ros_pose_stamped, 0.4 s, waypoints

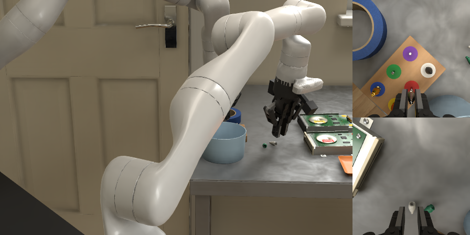R 738 -56 60, 2 17 -98, -99 11 0, 17. L 667 86 84, 17 0 -99, 1 -100 0, 9. Camera -395 -948 633, 61 71 -36, 75 -66 -1
right_pose: {position: {x: 0.7379, y: -0.0563, z: 0.0597}, orientation: {x: -0.664, y: 0.743, z: 0.057, w: 0.066}}
right_gripper: {position: 0.0165}
left_pose: {position: {x: 0.6668, y: 0.0860, z: 0.0838}, orientation: {x: -0.996, y: -0.006, z: -0.086, w: 0.002}}
left_gripper: {position: 0.0088}

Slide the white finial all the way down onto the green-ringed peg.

right_pose: {position: {x: 0.7380, y: -0.0525, z: 0.0437}, orientation: {x: -0.664, y: 0.743, z: 0.057, w: 0.066}}
left_pose: {position: {x: 0.6663, y: 0.0861, z: 0.0708}, orientation: {x: -0.996, y: -0.006, z: -0.085, w: 0.002}}
left_gripper: {position: 0.0068}
